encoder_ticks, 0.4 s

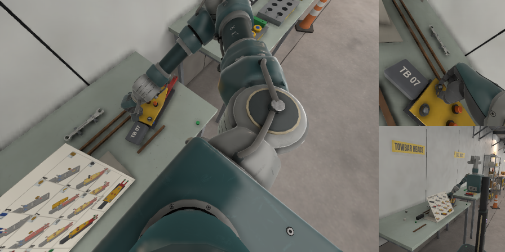R joints 88 52 -124 119 -150 40 -110, 463 -103 63, -1 -1 -100, 86 51 -1, 4, tips 14 33 124, 16 61 124, 7 43 68, -10 40 60, -21 40 54. Torso joints 793. Base. Head -49 69. Camera 90 -47 638, 23 -27 -93, -76 -65 0
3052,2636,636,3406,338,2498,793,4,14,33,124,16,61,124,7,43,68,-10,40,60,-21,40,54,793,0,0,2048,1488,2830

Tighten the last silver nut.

2999,2642,697,3427,304,2597,880,0,16,40,122,16,58,124,7,44,64,-10,41,57,-21,41,52,792,0,0,2048,1488,2830
